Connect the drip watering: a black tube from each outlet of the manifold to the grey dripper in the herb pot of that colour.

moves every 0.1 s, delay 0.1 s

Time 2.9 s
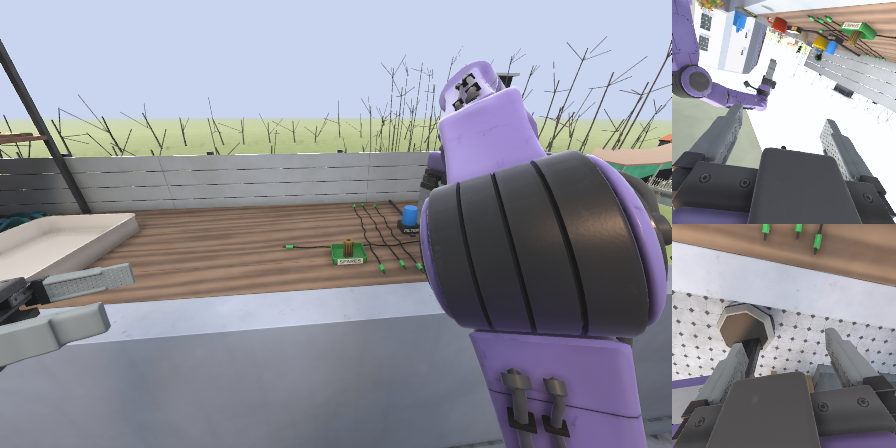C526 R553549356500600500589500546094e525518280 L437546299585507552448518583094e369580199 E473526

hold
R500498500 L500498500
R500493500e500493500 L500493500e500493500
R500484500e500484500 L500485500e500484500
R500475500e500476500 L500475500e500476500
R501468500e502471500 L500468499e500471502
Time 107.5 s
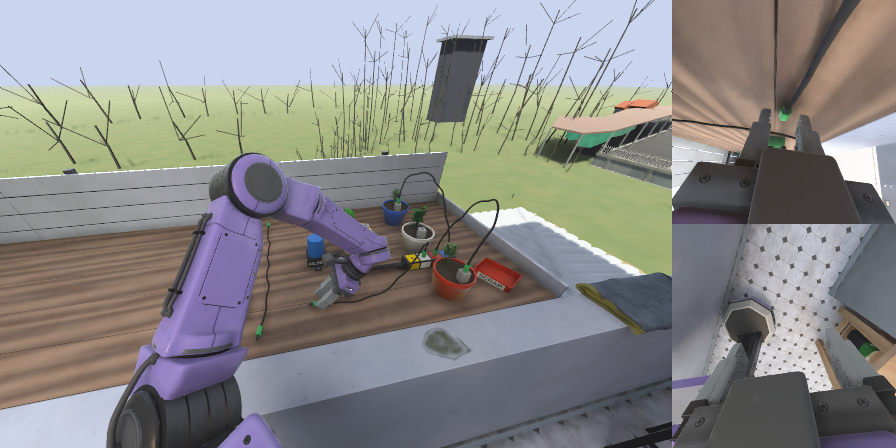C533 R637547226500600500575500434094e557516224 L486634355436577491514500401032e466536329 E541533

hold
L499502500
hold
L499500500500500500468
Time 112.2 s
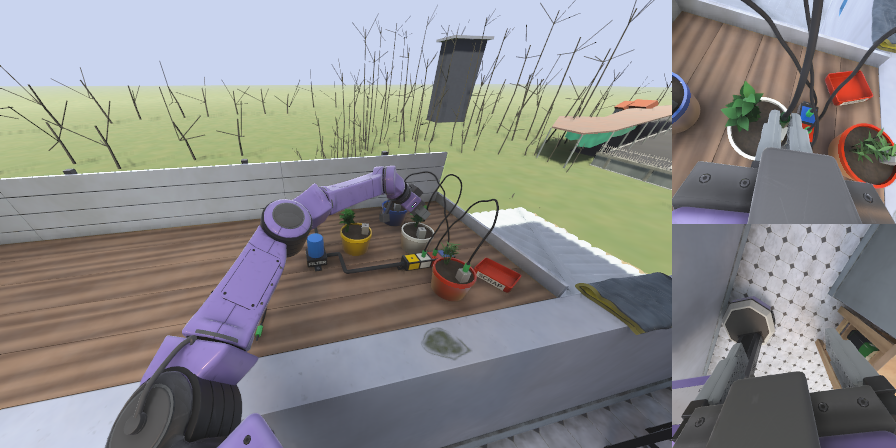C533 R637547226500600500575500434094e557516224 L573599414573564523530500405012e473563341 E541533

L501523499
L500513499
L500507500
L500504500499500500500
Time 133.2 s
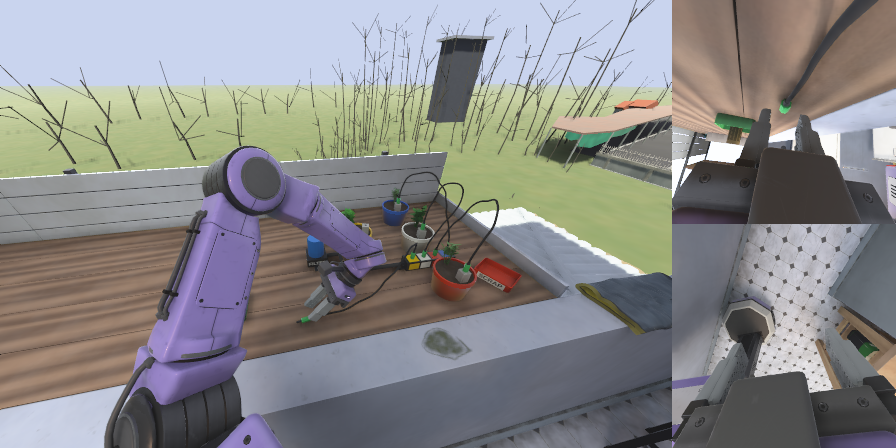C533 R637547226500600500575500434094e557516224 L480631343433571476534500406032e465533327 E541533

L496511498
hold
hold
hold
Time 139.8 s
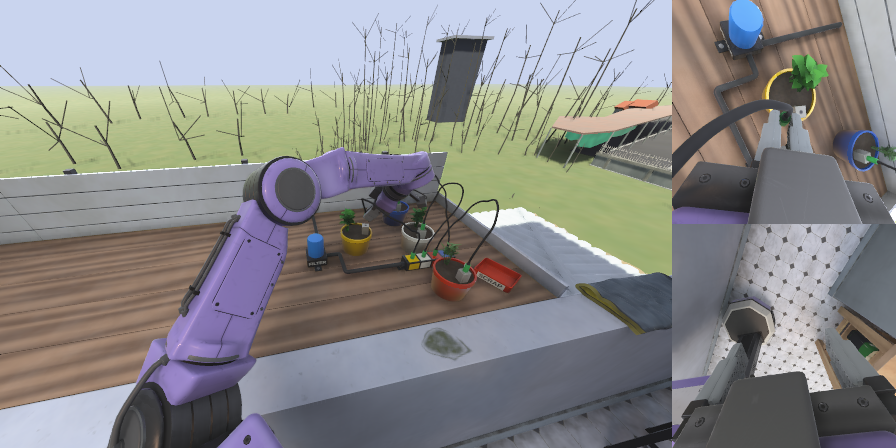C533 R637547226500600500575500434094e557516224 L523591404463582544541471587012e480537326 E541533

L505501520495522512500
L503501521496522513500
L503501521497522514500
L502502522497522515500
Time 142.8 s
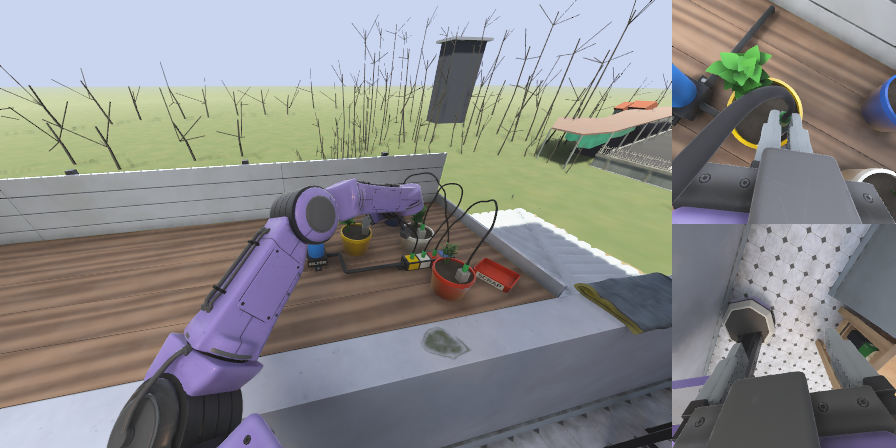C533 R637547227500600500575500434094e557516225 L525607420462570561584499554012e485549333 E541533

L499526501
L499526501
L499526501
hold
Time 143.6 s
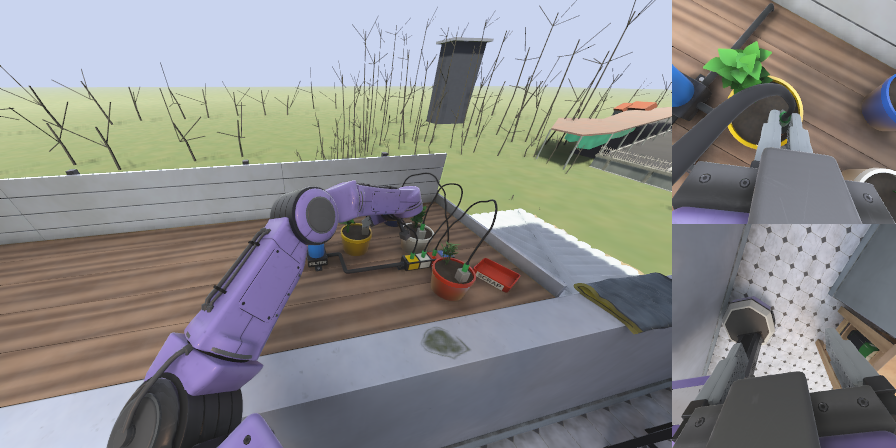C533 R637547227500600500575500434094e557516225 L525608420463570561584498553012e486549333 E541533

L499499501498500501500
L499498501
hold
hold
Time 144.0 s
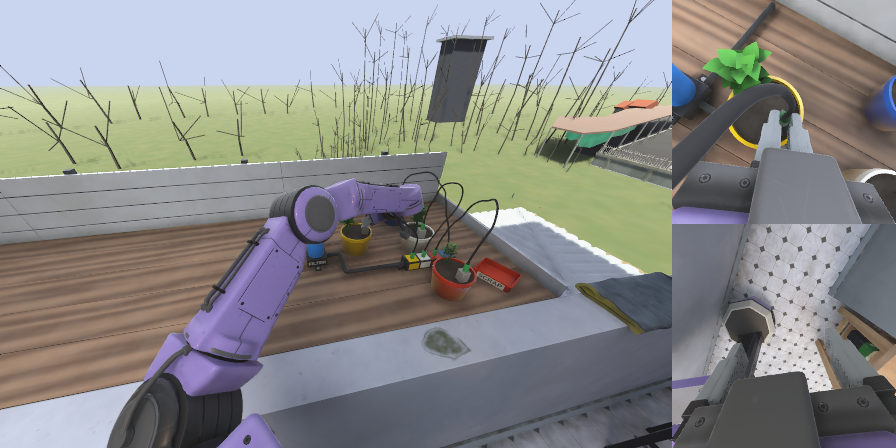C533 R637547226500600500575500434094e557516224 L524608419462571559584500554012e485548331 E541533

hold
hold
L500498500
L500499500500500500512
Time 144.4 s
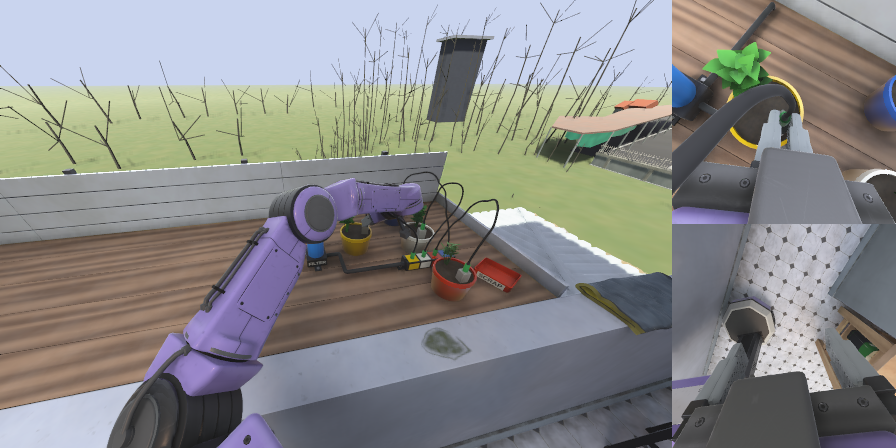C533 R637547226500600500575500434094e557516223 L524607419462571559584500554012e485548331 E541533

hold
L502500496
L506499491
L511496486501500500500
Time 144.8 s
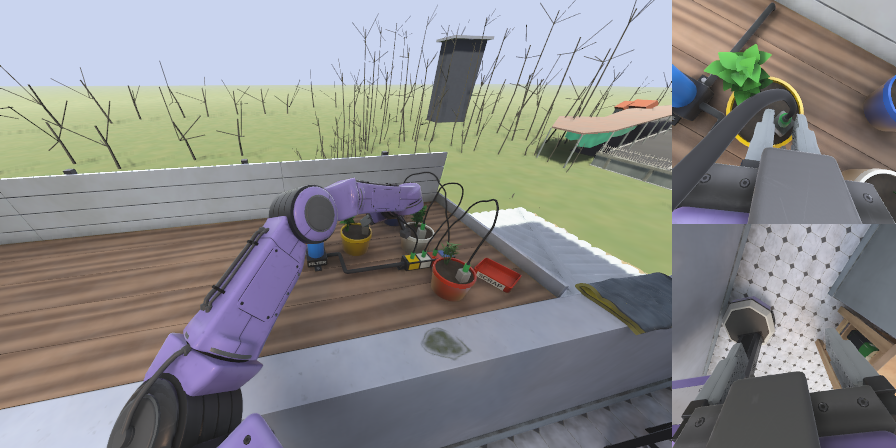C533 R637547226500600500575500434094e557516224 L524607419462571559584500554024e485548331 E541533

L515493484e508492490
L517491488503502498500
L517491498506503496500
L517492508508505495500
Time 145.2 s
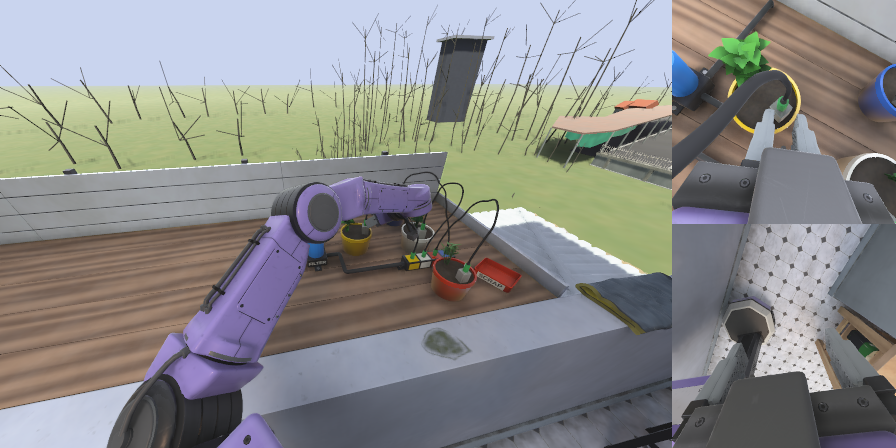C533 R637547226500600500575500434094e557516224 L529605415463570561585498553024e486546329 E541533

L517492515510506494500
L516492518510506494500
L515492520510507494500
L513491523511507494500
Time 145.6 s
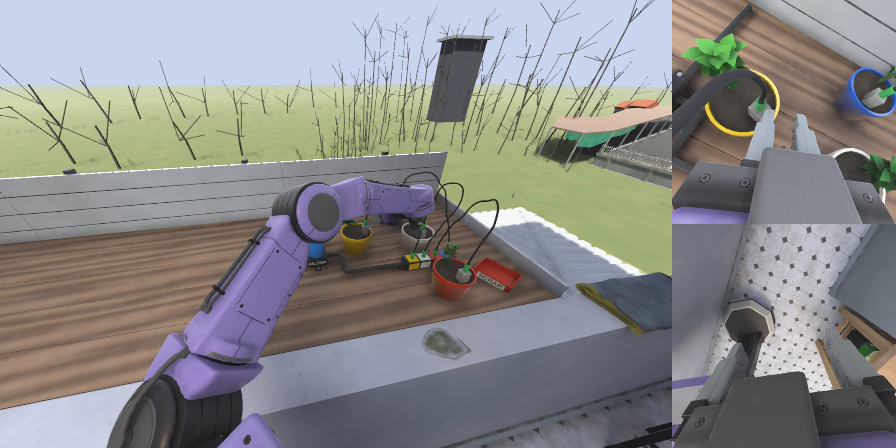C533 R637547226500600500575500434094e557516223 L534603419471566570587488547024e487546329 E541533

L512491526511507494500
L511491529511507494500
L510490531511508494500
L510489531511508495500
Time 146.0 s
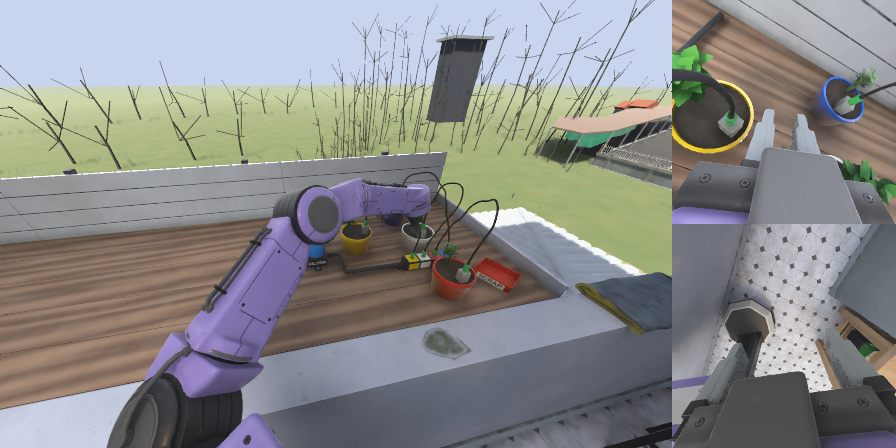C533 R637547226500600500575500434094e557516224 L538600427481559579589477539024e487548330 E541533

L510486529511509495500
L510482521508509496500
L509479509504509497500
L507479500
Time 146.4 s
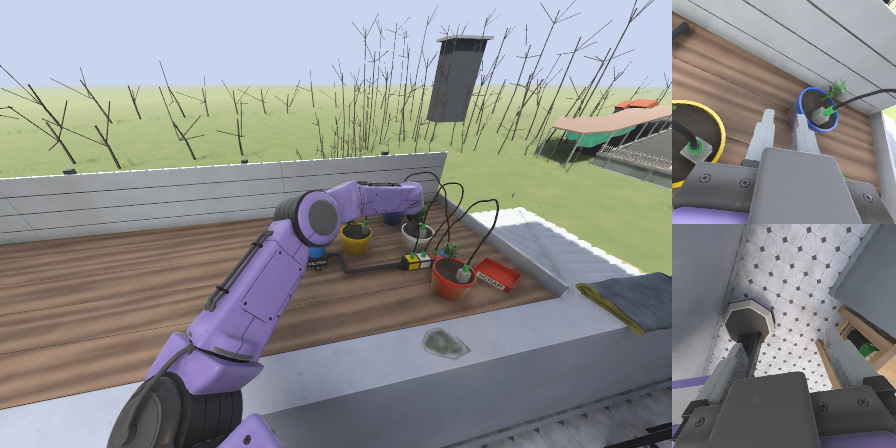C533 R637547226500600500575500434094e557516224 L541596436491551586591470527024e486551332 E541533

L504486497500504500500
L503493497
hold
hold
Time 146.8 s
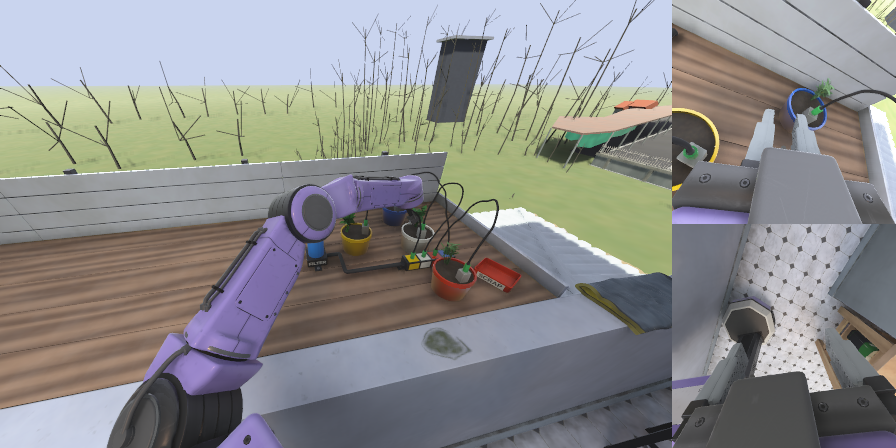C533 R637547226500600500575500434094e557516224 L542591435495550586592469523024e484549332 E541533

hold
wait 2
L499500499
hold
L498500500
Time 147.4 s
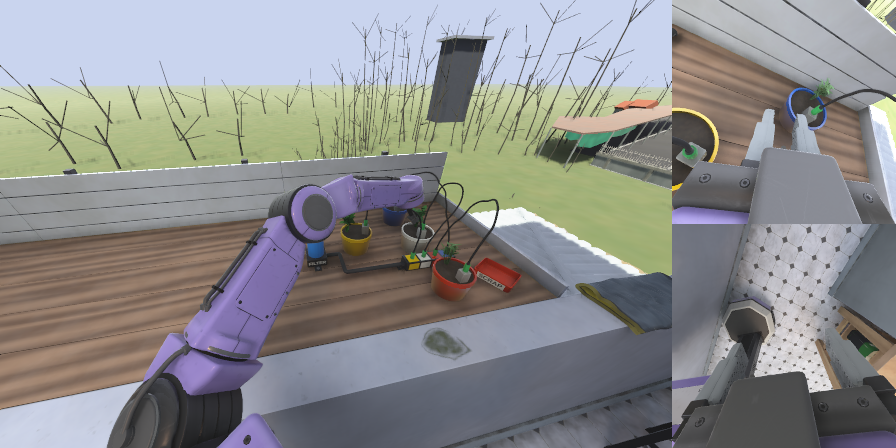C533 R637547226500600500575500434094e557516224 L543591435495550586592469523024e484549332 E541533

hold
L499499500
hold
hold
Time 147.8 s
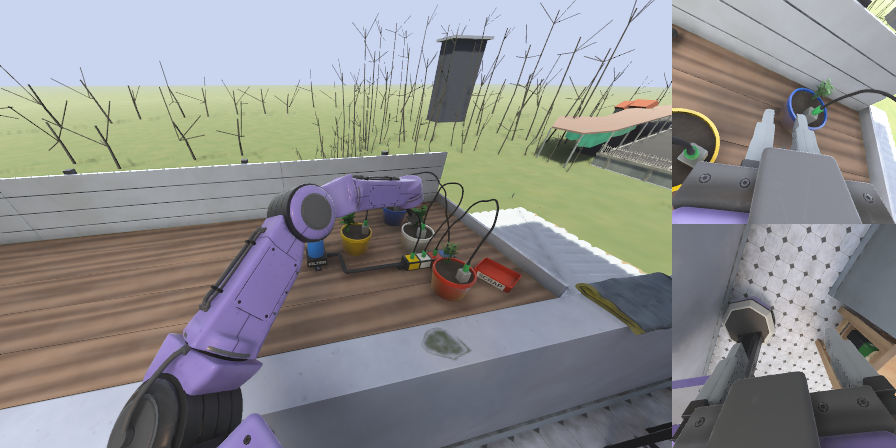C533 R637547226500600500575500434094e557516224 L542591435495550586592469523024e484548332 E541533

L502493505500501498500
L503487511
L504478517500502496500
L504472518500502496500
L504465515500503496500
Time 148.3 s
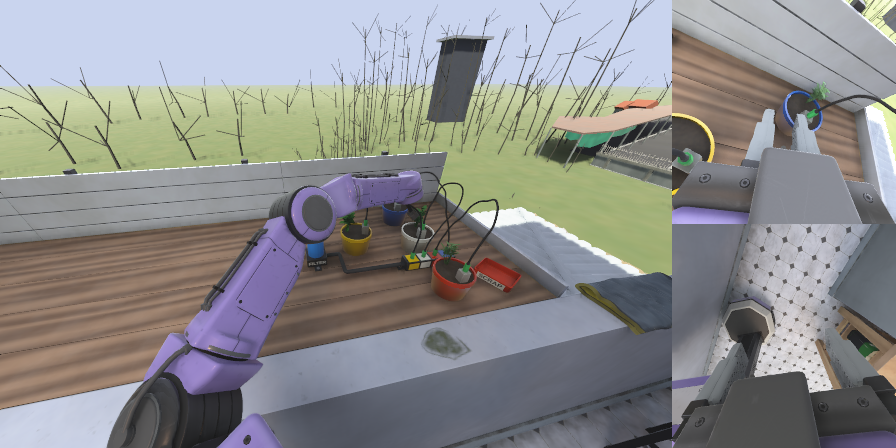C533 R637547226500600500575500434094e557516224 L543587438498550586592467522024e485551333 E541533

L503462510500503496500
L502463506500503497500
L502469504500502497500
L501480503
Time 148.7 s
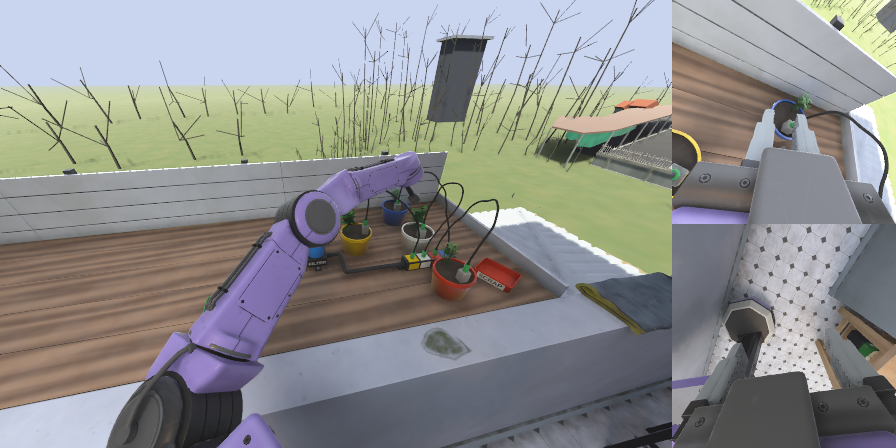C533 R637547226500600500575500434094e557516224 L544575442502550586591463519024e486552332 E541533

L501490502
L500496501
hold
hold
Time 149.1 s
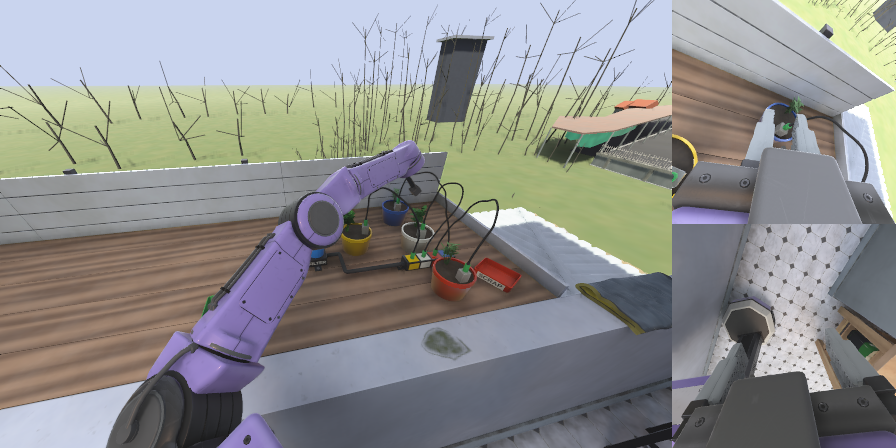C533 R637547226500600500575500434094e557516224 L544572442504551586591462518024e487553332 E541533

hold
hold
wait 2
L496490496498500500500
L491480491497499501500
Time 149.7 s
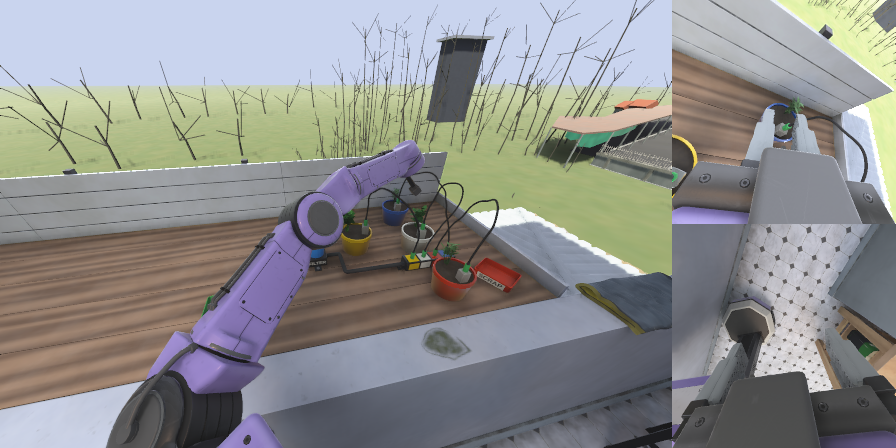C533 R637547226500600500575500434094e557516224 L544572442504550586591462518024e487552332 E541533

L483465483495497502500
L476458475493496504500
L468457466491495505500
L461463459489494507540
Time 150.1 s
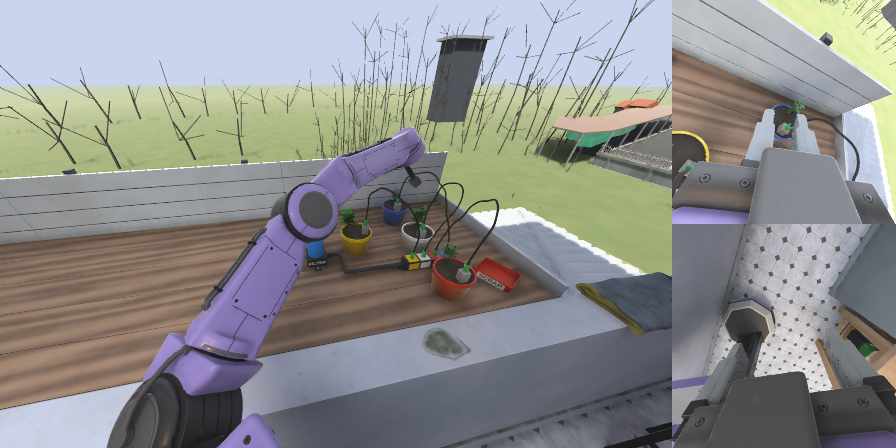C533 R637547226500600500575500434094e557516223 L540563438501554584591465522024e484547330 E541533

L455473453488493508540
L452481451488493508540
L457488456490494507530e465465478
L466492465492495506500
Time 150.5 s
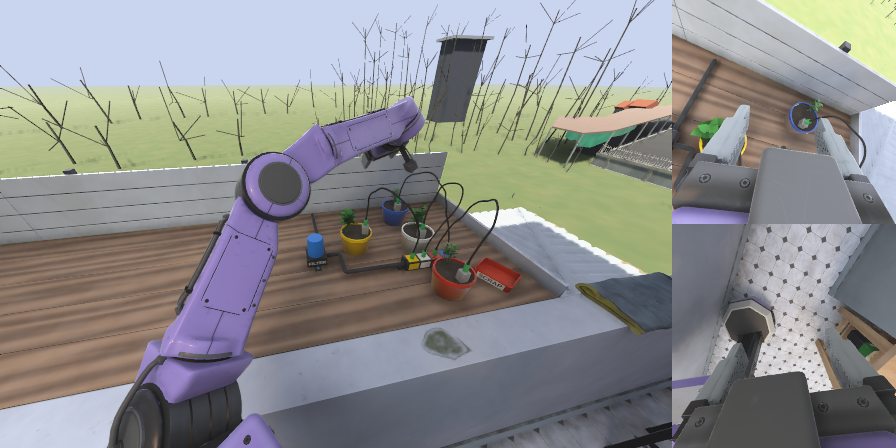C533 R637547226500600500575500434094e557516224 L528553425491563577592474531082e473533325 E541533

L478496478494497504500
hold
hold
hold
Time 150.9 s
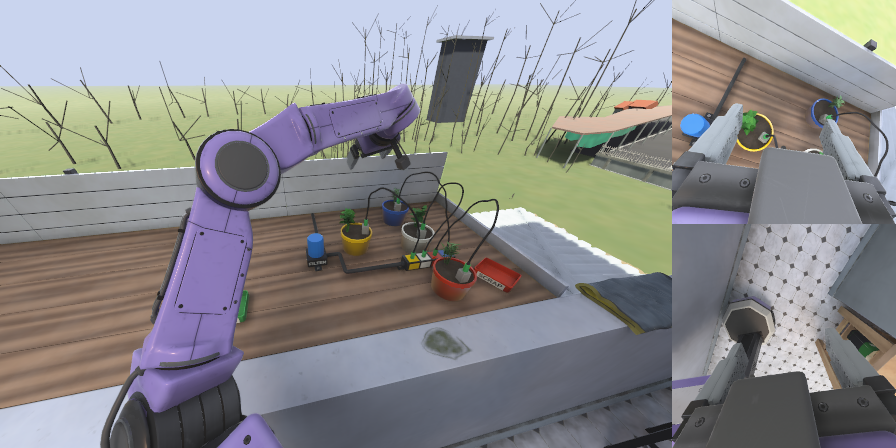C533 R637547226500600500575500434094e557516224 L519551416485568572591481536094e466527320 E541533

hold
hold
hold
hold
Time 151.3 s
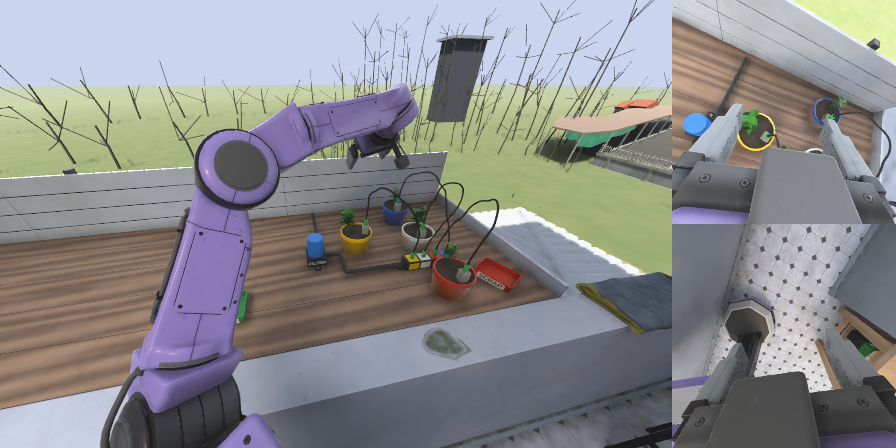C533 R637547226500600500575500434094e557516224 L519551416485568572591482536094e466527320 E541533

hold
hold
hold
hold
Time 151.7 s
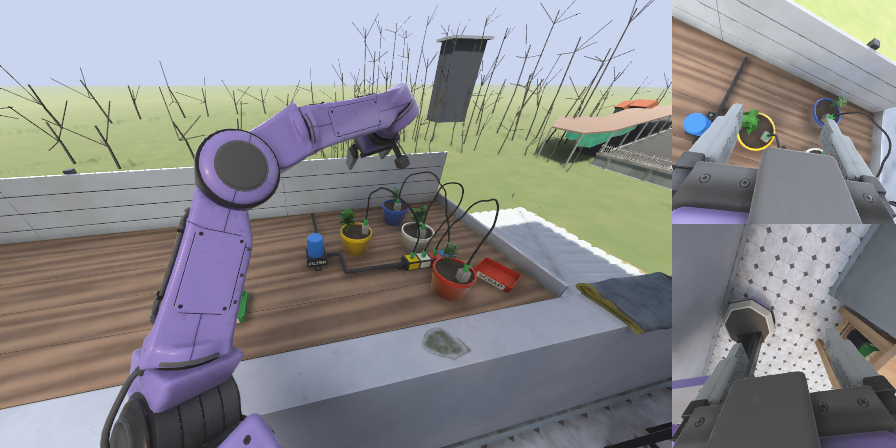C533 R637547226500600500575500434094e557516224 L519551416485568572591482536094e466527320 E541533

hold
hold
hold
hold
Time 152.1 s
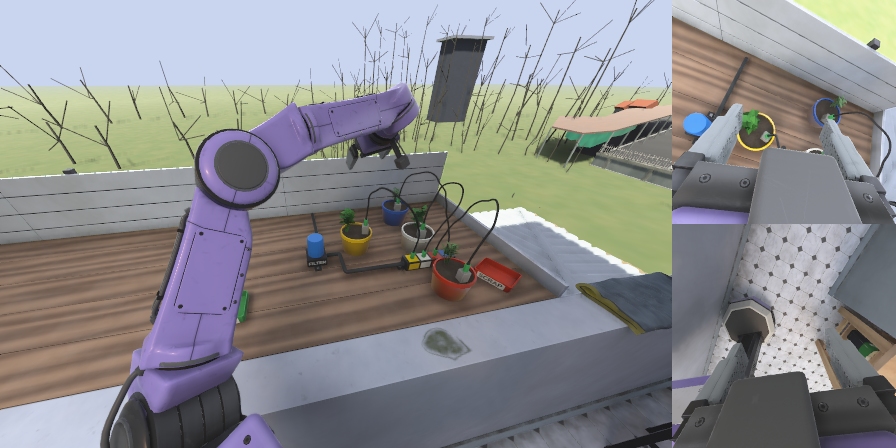C533 R637547226500600500575500434094e557516224 L519551416485568572591482536094e466527320 E541533

done
